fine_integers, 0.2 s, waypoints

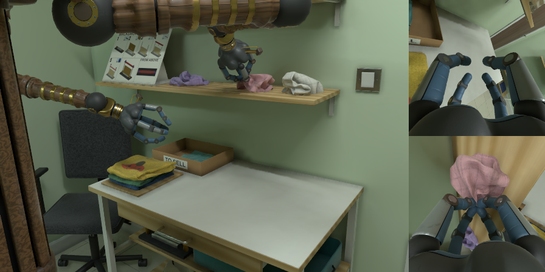R 867 -125 452, 70 9 -71, -59 63 -50, 5, tips 0 -14 176, 12 1 174, 0 10 173, -9 -1 173. L 604 83 259, 58 -69 -44, 34 -28 90, 45, tips 0 32 179, 32 0 179, 0 -32 179, -32 0 179. Base. Camera -358 -874 617, 76 59 -28, 61 -79 -4
86684,-12504,45155,-10611,21298,-3176,492,0,-1414,17570,1222,79,17447,-28,1039,17318,-934,-129,17315,60389,8261,25894,18900,7790,3853,4452,0,3213,17887,3196,1,17874,-12,-3199,17853,-3193,7,17866,0,0,0

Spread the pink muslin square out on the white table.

85864,-12618,46668,-10619,21306,-3173,0,0,-1011,17307,612,0,17088,6,494,17047,-483,-18,17049,60406,8254,25878,18903,7791,3851,4461,0,3206,17875,3265,1,17833,-12,-3230,17852,-3224,7,17864,4,-5,0
